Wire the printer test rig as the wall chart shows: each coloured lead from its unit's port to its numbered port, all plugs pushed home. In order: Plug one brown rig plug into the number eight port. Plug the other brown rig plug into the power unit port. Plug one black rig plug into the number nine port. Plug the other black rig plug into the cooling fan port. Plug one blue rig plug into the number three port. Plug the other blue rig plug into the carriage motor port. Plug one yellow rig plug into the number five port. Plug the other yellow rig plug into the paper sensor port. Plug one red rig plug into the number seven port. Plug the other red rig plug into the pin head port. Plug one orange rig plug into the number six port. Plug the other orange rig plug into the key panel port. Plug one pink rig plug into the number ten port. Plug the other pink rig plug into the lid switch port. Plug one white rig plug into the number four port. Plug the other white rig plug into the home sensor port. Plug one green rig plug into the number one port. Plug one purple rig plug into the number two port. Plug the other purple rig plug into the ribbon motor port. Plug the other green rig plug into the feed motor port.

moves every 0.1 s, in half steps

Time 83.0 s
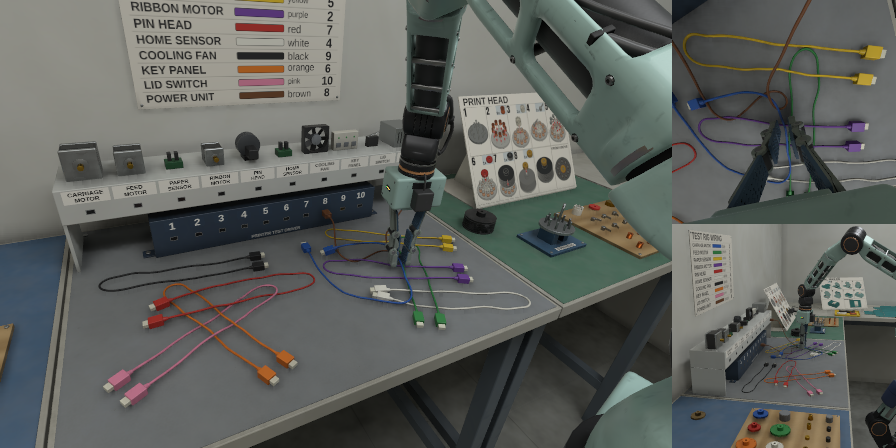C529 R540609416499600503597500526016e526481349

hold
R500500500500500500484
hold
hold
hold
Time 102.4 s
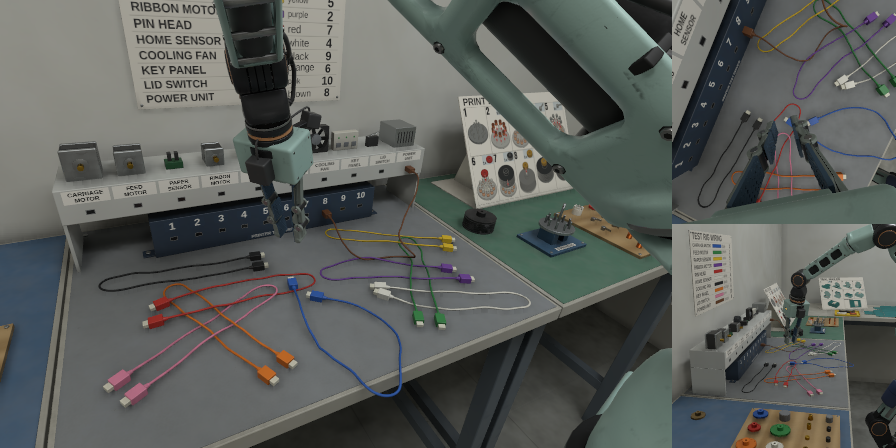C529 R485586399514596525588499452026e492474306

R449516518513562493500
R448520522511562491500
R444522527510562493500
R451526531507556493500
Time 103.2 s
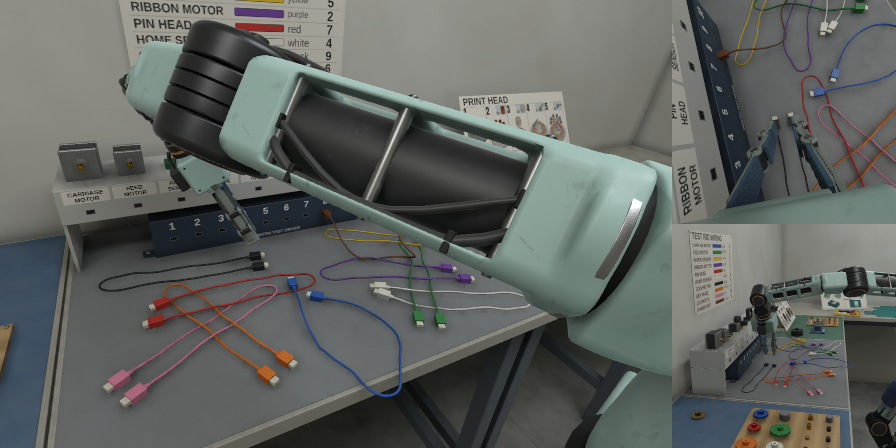C529 R465596412542590515535499406026e483518327

R478518532501504501500
R485510522
R493506513
hold
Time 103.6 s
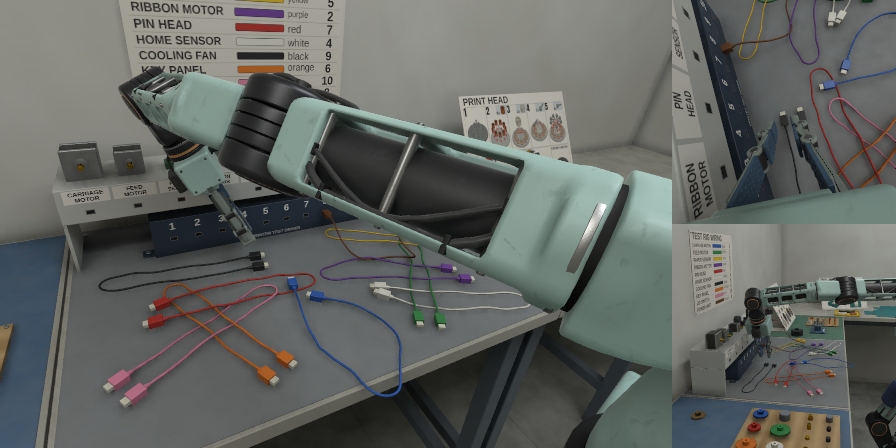C529 R463598416541590515534500406026e490528339

hold
hold
hold
R507504504499500504500
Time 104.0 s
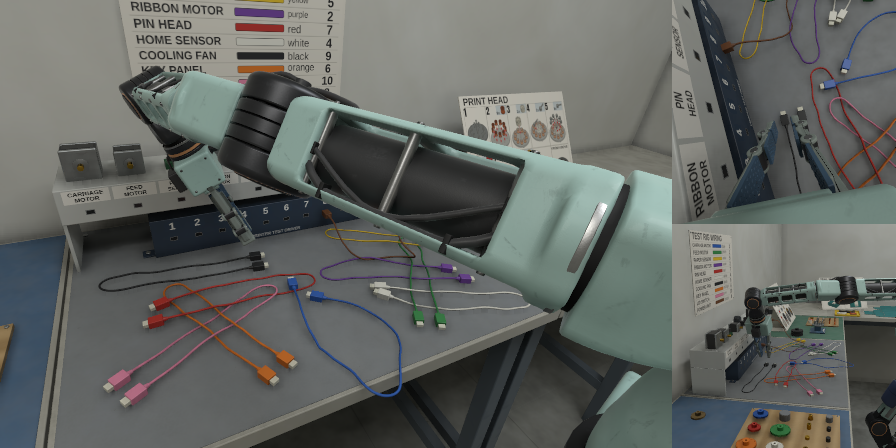C529 R463598416541590515534500406026e490527339

R517512508496502510500
R526520511493504516500
R531528514492504520500
R526534511496504516500
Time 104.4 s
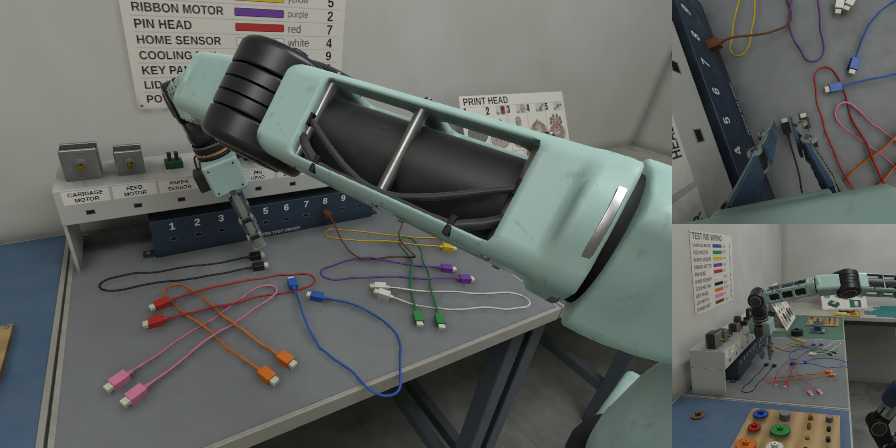C529 R469603419530595509531499405026e489521336

R516536507
R506530503
R501522501
R494512497
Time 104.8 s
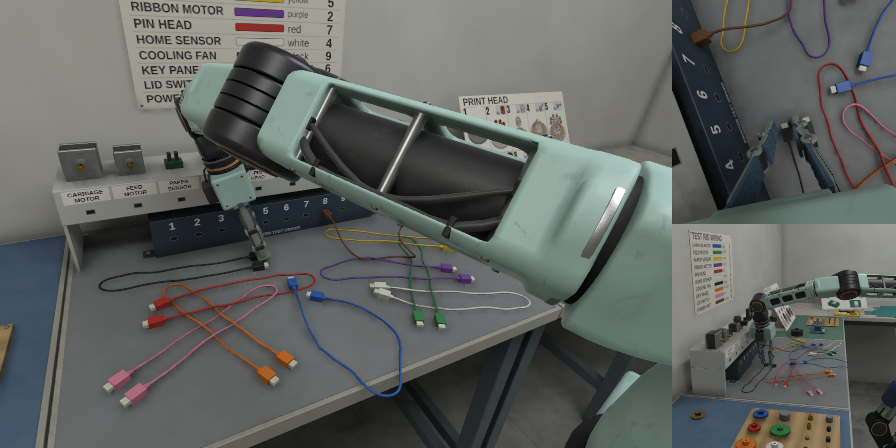C529 R470609419529595509531500405026e489522336

R487502496
R483498495
R483500495
R484500493
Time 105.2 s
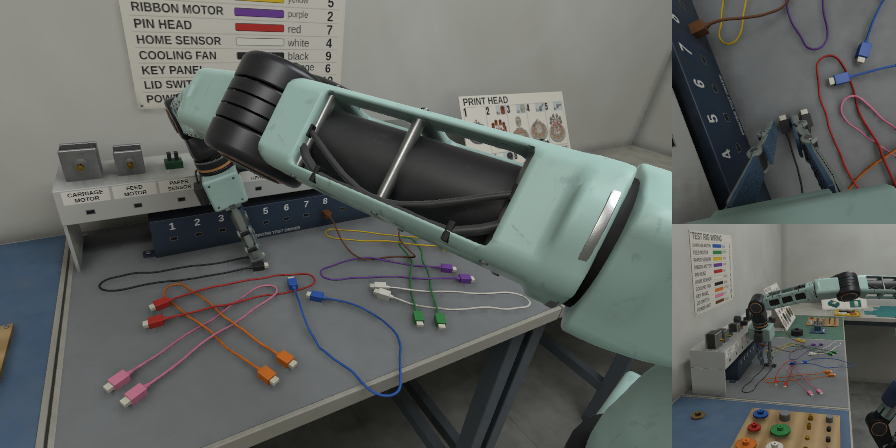C529 R467609418529595509531500405026e489524337

R487500493
R491500497
hold
hold
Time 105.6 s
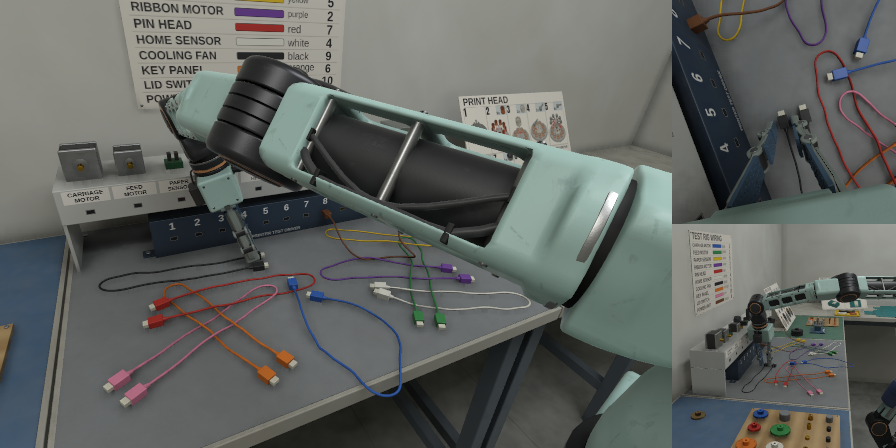C529 R465609418529595509531500405026e489524337

hold
hold
R500500500500500500474
hold
hold
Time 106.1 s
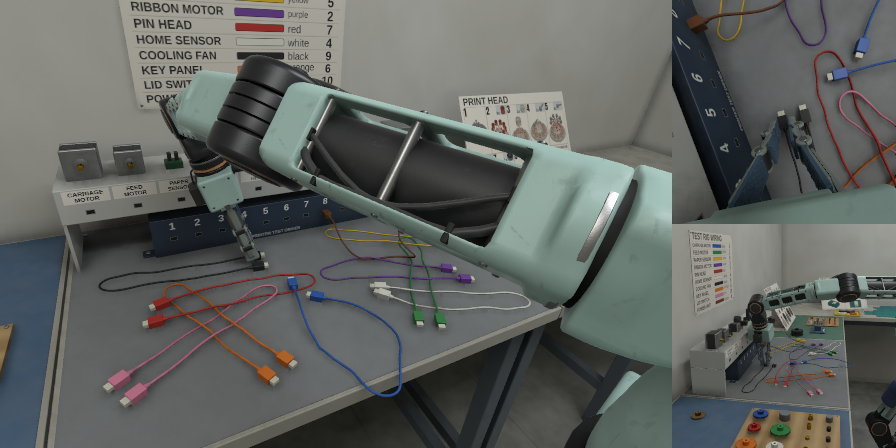C529 R465609418529595509531500405016e489524337

hold
hold
hold
R500490500
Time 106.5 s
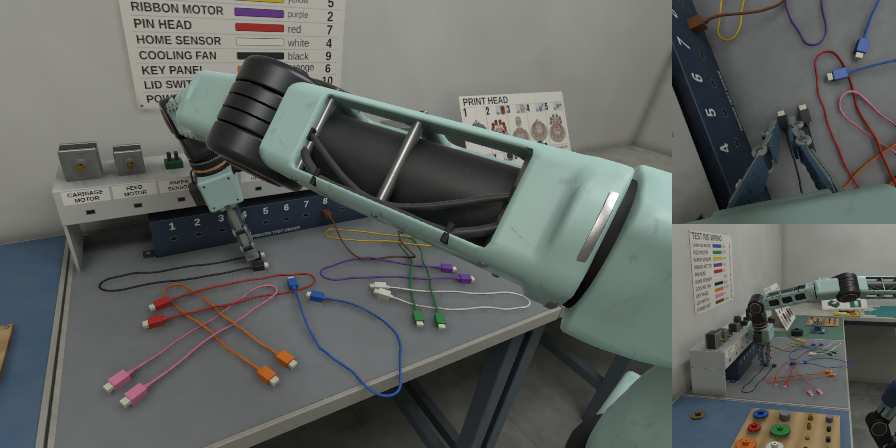C529 R465609418529595509531500405015e489524337

R500472500500498500500
R506452503500488500500e490464482
R516438504500470500500e478442462
R527436509500454500500
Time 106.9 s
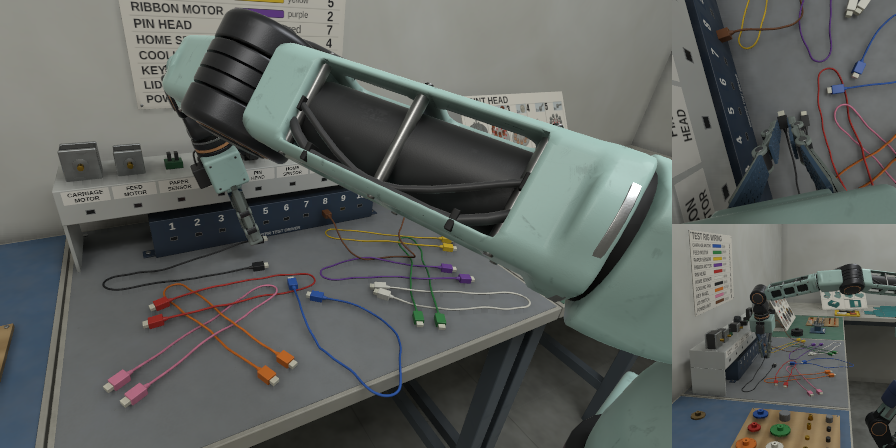C529 R467598418526596514546500411015e486516332

R543440516500446500500
R558450523500442497500
R567456528500440497500
R569460533501440499500
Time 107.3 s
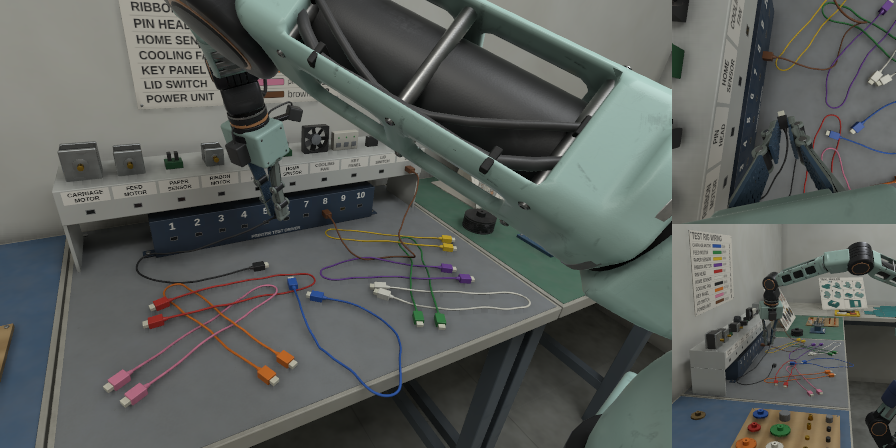C529 R480588424518595524579500439015e487498325

R571466535500444500500
R574470538499444499500
R577470541500444497500
R577472544501442499500
